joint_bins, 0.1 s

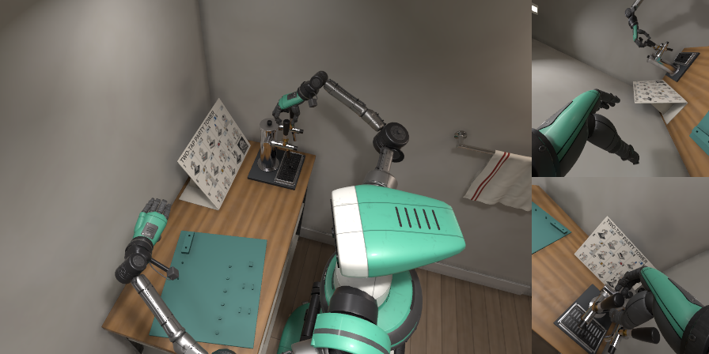R joints 68 103 -42 86 110 -76 -25, 408 -574 1128, 0 -1 -100, 98 21 0, 35, tips 15 22 124, 24 72 125, 6 72 125, -10 40 66, -21 39 60. L joints 89 30 -57 66 122 -60 -76, 642 29 1161, 42 -50 -76, 14 86 -49, 96, tips 15 12 123, 21 -106 124, 4 -106 125, -13 -107 122, -28 -104 102. Torso joints 249. Base. Camera 169 502 2084, 18 -62 -76, -95 -30 2

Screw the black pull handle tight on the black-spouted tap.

129 124 130 123 131 122 116 92 128 128 128 128 128 128 128 128 128 128 128 128 128 128 128 128 128 128 128 128 128 128 255 128 128 128 128 128 128 128 128 128 128 128 128 128 128 128 128 128 128 128
